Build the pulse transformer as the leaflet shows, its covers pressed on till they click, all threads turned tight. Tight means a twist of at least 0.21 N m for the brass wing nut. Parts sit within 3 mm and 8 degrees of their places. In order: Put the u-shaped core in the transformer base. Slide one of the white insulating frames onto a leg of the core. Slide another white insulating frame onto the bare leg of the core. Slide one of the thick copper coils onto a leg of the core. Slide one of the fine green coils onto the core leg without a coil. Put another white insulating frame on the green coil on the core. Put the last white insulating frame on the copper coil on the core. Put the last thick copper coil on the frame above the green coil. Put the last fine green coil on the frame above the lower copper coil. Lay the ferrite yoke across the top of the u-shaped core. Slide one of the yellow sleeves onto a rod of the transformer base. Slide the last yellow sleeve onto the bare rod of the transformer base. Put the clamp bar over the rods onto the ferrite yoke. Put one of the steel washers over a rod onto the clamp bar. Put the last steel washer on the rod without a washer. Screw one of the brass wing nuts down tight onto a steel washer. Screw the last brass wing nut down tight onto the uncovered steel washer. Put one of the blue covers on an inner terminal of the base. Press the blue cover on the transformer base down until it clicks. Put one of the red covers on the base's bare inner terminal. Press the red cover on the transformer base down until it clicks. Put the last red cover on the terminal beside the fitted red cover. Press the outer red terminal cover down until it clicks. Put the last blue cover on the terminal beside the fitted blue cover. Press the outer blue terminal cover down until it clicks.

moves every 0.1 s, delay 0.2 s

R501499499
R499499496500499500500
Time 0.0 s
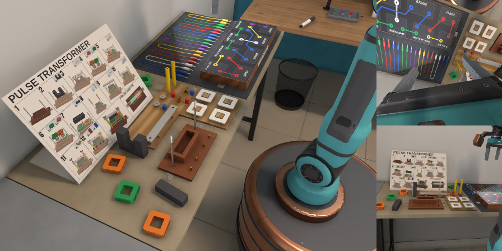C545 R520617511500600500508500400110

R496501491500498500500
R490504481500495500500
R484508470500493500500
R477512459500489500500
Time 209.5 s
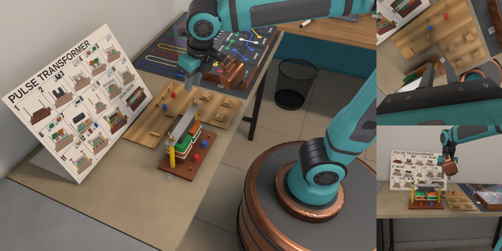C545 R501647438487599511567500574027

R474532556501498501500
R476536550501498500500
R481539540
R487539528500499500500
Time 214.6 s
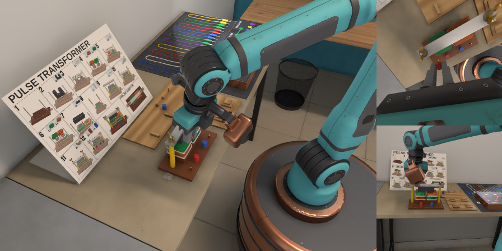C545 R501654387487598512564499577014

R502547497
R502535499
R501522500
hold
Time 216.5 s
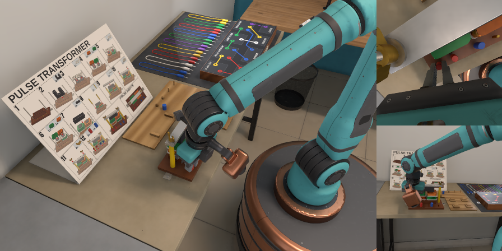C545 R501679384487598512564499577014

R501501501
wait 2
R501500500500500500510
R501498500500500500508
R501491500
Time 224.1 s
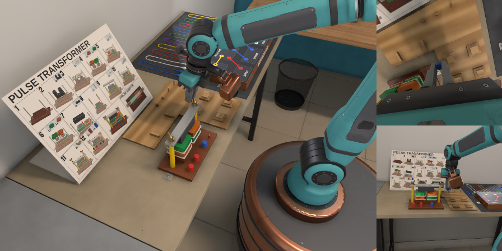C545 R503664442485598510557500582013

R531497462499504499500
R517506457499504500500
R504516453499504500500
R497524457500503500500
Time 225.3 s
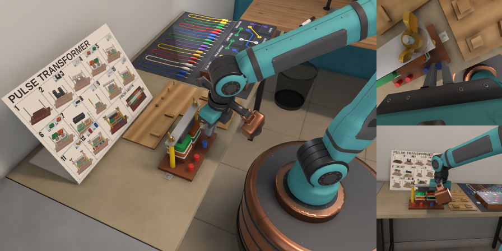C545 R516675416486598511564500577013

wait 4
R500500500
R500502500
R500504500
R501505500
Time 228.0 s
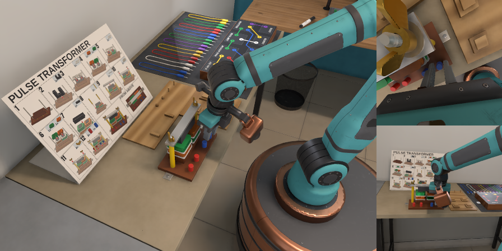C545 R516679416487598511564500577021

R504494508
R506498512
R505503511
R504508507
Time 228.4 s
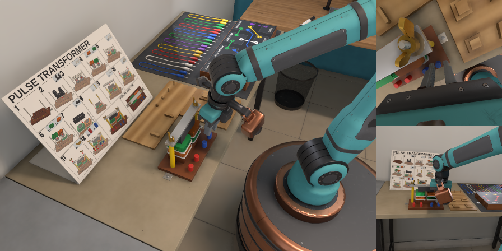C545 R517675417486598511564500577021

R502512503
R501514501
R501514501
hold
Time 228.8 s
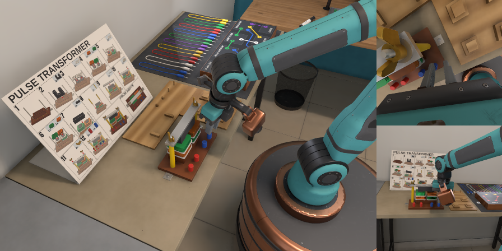C545 R518676419486598511564501577022

hold
R501502501502500499504
R501489501
R500475501
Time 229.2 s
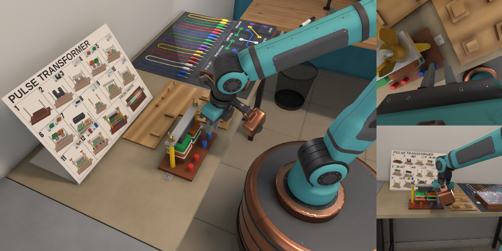C545 R518676419485598510564502577022

R500461499
R501450500
R502445500500500500500
R506445501
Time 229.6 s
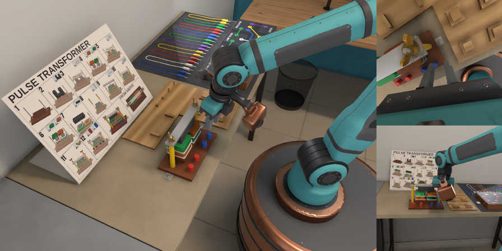C545 R517669419486598511564500577026

R512449501
R520457502
R524467502
R524478502
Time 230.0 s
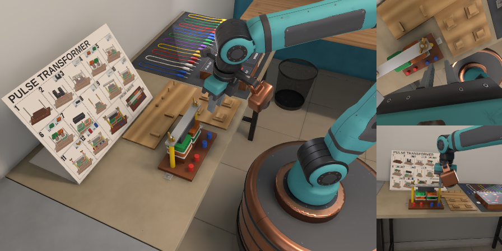C545 R519651420486598511564500577026

R520487501
R513493501
hold
hold
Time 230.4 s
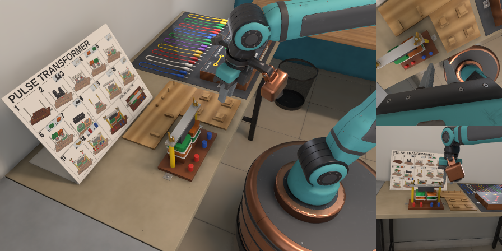C545 R527644420486598511564500577026

hold
hold
hold
hold
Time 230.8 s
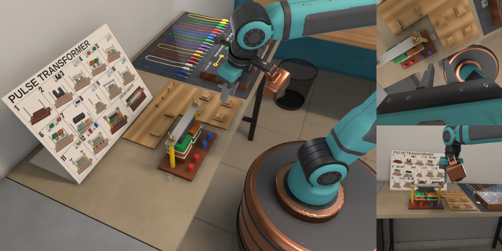C545 R528644421486598511564500577026

hold
hold
hold
hold
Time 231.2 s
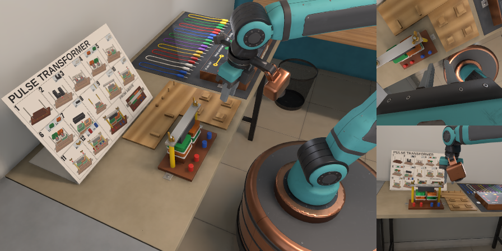C545 R527644421486598511564500577026

done
